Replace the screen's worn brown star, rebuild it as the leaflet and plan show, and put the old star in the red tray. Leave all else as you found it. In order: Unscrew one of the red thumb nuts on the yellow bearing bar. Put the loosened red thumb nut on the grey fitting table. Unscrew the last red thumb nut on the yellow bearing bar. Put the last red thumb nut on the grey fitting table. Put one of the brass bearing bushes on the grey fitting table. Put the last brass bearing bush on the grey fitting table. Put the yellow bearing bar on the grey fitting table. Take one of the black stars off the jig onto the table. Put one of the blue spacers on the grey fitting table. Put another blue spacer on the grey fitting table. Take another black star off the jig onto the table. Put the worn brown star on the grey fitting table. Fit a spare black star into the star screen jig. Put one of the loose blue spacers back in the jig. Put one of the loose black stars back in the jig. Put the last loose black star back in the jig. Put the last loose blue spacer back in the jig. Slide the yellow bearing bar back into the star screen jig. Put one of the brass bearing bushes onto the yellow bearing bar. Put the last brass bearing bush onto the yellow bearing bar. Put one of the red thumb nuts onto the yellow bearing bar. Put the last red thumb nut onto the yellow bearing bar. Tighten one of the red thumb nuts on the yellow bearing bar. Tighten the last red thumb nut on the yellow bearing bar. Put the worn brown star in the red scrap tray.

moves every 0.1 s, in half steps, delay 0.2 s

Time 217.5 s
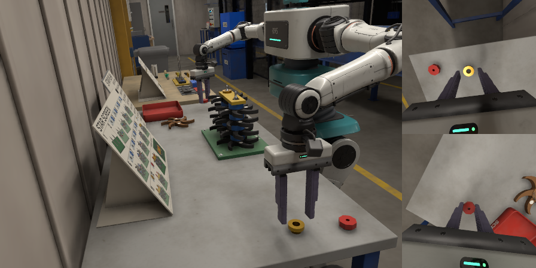C521 R495610657500600500423500436034e556527698 L545616399500600500402500480054e611528428

L500516500
hold
L500500500
L500500500500500500460
L500500500500500500460
L500500500500500500460
hold
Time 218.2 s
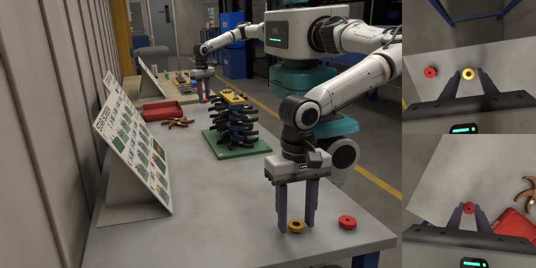C521 R495610657500600500423500436034e556527698 L545619399500600500402500480054e610529428

hold
L500500500500500500465
L500498500
L500488500
L500474500
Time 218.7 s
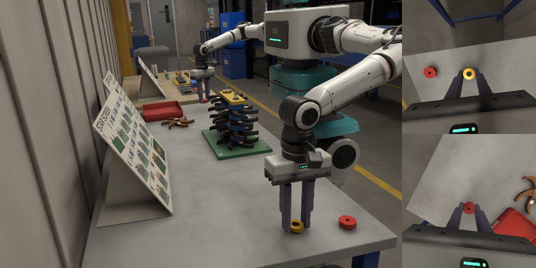C521 R495610657500600500423500436034e556527698 L545619399500600500402500480035e610529428

L500462500
L500458500
L500464500
L500476500
L500488500
